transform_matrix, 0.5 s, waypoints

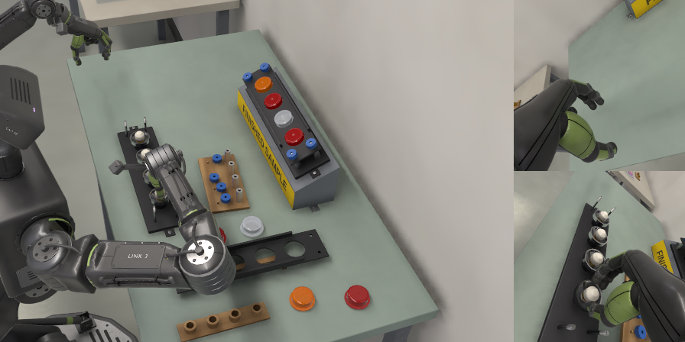R 343 -32 69, 2 1 -100, 40 92 2, 26, tips 14 26 124, 24 68 125, 6 67 125, -10 43 56, -22 42 51. L 370 474 133, 1 1 -100, -100 4 -1, 62, tips 15 -8 124, 24 -85 125, 7 -85 125, -10 -40 66, -21 -39 60. Base. Camera -95 -1113 1261, 40 60 -70, 86 -51 5
right matrix: -0.917 0.399 0.020 0.343 0.400 0.917 0.014 -0.032 -0.013 0.021 -1.000 0.069; gripper: 0.026; thumb: 0.014 0.026 0.124; index: 0.024 0.068 0.125; middle: 0.006 0.067 0.125; ring: -0.010 0.043 0.056; little: -0.022 0.042 0.051
left matrix: -0.044 -0.999 0.009 0.370 -0.999 0.045 0.006 0.474 -0.006 -0.009 -1.000 0.133; gripper: 0.062; thumb: 0.015 -0.008 0.124; index: 0.024 -0.085 0.125; middle: 0.007 -0.085 0.125; ring: -0.010 -0.040 0.066; little: -0.021 -0.039 0.060
base: 0.000 0.000 0.000

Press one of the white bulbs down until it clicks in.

right matrix: -0.917 0.399 0.021 0.343 0.400 0.917 0.013 -0.032 -0.014 0.021 -1.000 0.099; gripper: 0.032; thumb: 0.015 0.023 0.125; index: 0.024 0.071 0.125; middle: 0.006 0.071 0.125; ring: -0.010 0.041 0.063; little: -0.021 0.039 0.058
left matrix: -0.047 -0.999 0.011 0.370 -0.999 0.047 0.006 0.474 -0.006 -0.010 -1.000 0.134; index: 0.024 -0.086 0.125; middle: 0.007 -0.086 0.125; little: -0.021 -0.040 0.059
